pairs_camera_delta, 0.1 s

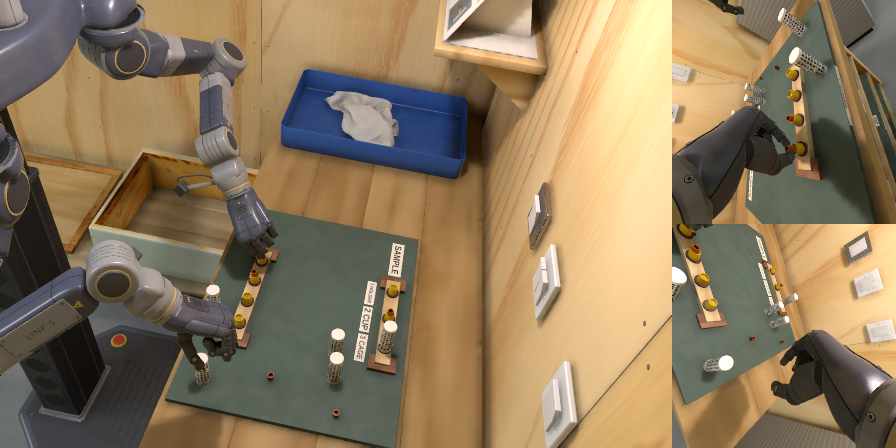R -197 216 934, 4 88 47, 92 -22 34, 16, tips 15 25 124, 15 68 125, 6 44 74, -10 40 66, -21 39 59. L -161 56 1236, 28 60 75, -27 -70 66, 1, tips 15 -35 124, 16 -57 125, 7 -44 69, -10 -41 61, -21 -40 55. Base. Camera 996, 10 -70 -71

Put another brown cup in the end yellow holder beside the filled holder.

R: position x=+0 y=+0 z=+0 grip=-1 thumb thumb_x=+0 thumb_y=+0 thumb_z=+0 index index_x=+0 index_y=+0 index_z=+0 middle middle_x=+0 middle_y=+0 middle_z=+0 ring ring_x=+0 ring_y=+0 ring_z=+0 little little_x=+0 little_y=+0 little_z=+0 | L: position x=+0 y=+2 z=+3 grip=-1 thumb thumb_x=+1 thumb_y=-4 thumb_z=-1 index index_x=+1 index_y=+3 index_z=+0 middle middle_x=+0 middle_y=+0 middle_z=+0 ring ring_x=+0 ring_y=+0 ring_z=+0 little little_x=+0 little_y=+0 little_z=+0 | base forward=+0 left=+0 turn_left=+0.0
